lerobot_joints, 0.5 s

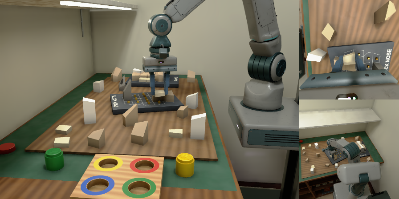R joints -44 18 -24 113 9 51 -92, 458 182 76, 0 0 -100, 95 30 0, 36. Torso joints 390. Base. Camera 372 1103 334, 13 -95 -30, -99 -13 0
{"j1.pos": -44.5, "j2.pos": 18.0, "j3.pos": -23.6, "j4.pos": 112.9, "j5.pos": 9.4, "j6.pos": 51.1, "j7.pos": -91.8, "grip.pos": 33, "t1.pos": 389.6, "forward.pos": 0.0, "left.pos": 0.0, "turn_left.pos": 0.0}

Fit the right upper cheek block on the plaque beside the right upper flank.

{"j1.pos": -43.1, "j2.pos": 20.6, "j3.pos": -22.5, "j4.pos": 115.1, "j5.pos": 11.0, "j6.pos": 46.4, "j7.pos": -93.4, "grip.pos": 0, "t1.pos": 389.6, "forward.pos": 0.1, "left.pos": 0.0, "turn_left.pos": 0.0}
